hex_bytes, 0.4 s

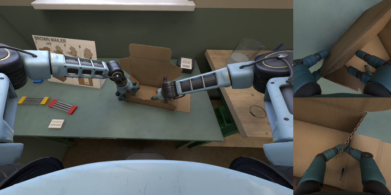R 102 563 379, 0 88 47, 100 -1 3, 0, tips 22 -4 130, 19 9 131, -19 68 128, -19 -67 125. L -101 538 367, 18 98 10, 83 -20 52, 58, tips 19 37 119, 19 -37 120, -19 -37 119, -19 19 109. Base. Head 0 57. Camera 583, 0 84 54, 100 0 0

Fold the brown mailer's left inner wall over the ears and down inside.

800805800800800800FFF8008008008008008008008008008008008007FC78D8EC9BA8048039E18007B07DF8008717E180087E7DB8007FF7ED800800800800800
